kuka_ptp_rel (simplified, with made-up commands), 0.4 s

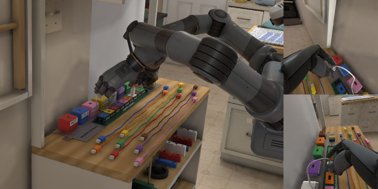R joints 110 52 -98 92 -101 101 2, 597 -159 75, 63 -7 -77, -34 -92 -19, 11, tips 17 27 123, 25 65 125, 6 44 74, -13 40 66. L joints 120 72 -103 103 -101 73 -38, 615 157 143, 52 -36 -77, -34 -92 20, 0, tips 9 -33 124, 24 -56 126, 6 -45 63, -14 -43 57. Torso joints 455. Base. Camera 162 1356 607, 24 -91 -34, -95 -29 8

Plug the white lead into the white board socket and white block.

R: PTP_REL {A1 -0.04, A2 0.27, A3 0.01, A4 0.61, A5 -0.01, A6 0.05, A7 0.35}
R: GRIP(4.6)
R: SET_thumb({thumb_x 0.5, thumb_y 4.0, thumb_z -0.2})
R: SET_index({index_x -1.3, index_y -5.2, index_z -0.7})
L: GRIP(0.0)
